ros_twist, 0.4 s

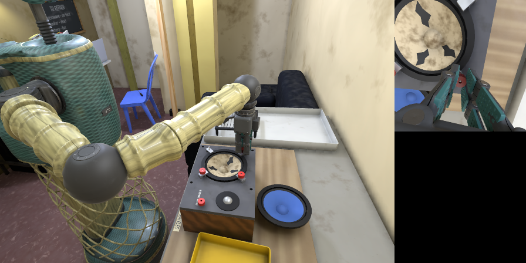R 780 -11 1035, 0 0 -100, 10 100 0, 15. Base. Camera 854 -664 1551, -30 78 -56, 95 31 -8

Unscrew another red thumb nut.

twist: {linear: {x: 0.000, y: 0.000, z: 0.000}, angular: {x: 0.02, y: -0.01, z: 1.90}}
gripper: {position: 0.000}
cmd_vel: {linear: {x: 0.000, y: 0.000}, angular: {z: 0.000}}
